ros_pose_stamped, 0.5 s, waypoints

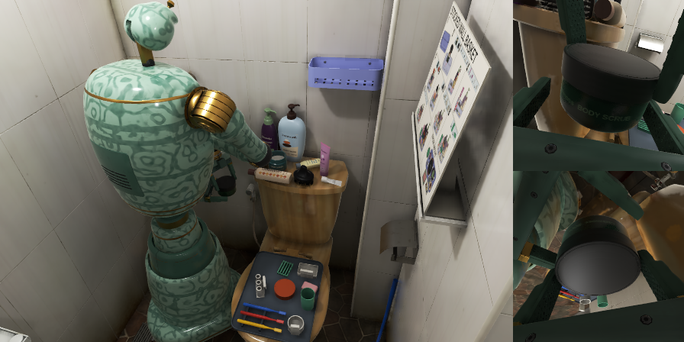R 276 -43 281, -7 -36 -93, 98 -22 1, 87. L 279 -42 235, 46 -89 0, -89 -46 -1, 106. Base. Camera -608 -885 1228, 64 49 -60, 56 -83 -7
right_pose: {position: {x: 0.2755, y: -0.0426, z: 0.2806}, orientation: {x: 0.767, y: 0.614, z: -0.141, w: 0.122}}
right_gripper: {position: 0.0868}
left_pose: {position: {x: 0.2791, y: -0.0421, z: 0.2349}, orientation: {x: 0.603, y: -0.369, z: 0.606, w: 0.364}}
left_gripper: {position: 0.1059}
base: {forward: 0.0000, left: 0.0000, turn_left: 0.000}

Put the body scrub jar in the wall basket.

right_pose: {position: {x: 0.2650, y: -0.0902, z: 0.3608}, orientation: {x: 0.874, y: 0.418, z: -0.128, w: 0.215}}
right_gripper: {position: 0.0770}
left_pose: {position: {x: 0.2643, y: -0.0065, z: 0.2360}, orientation: {x: 0.602, y: -0.370, z: 0.606, w: 0.365}}
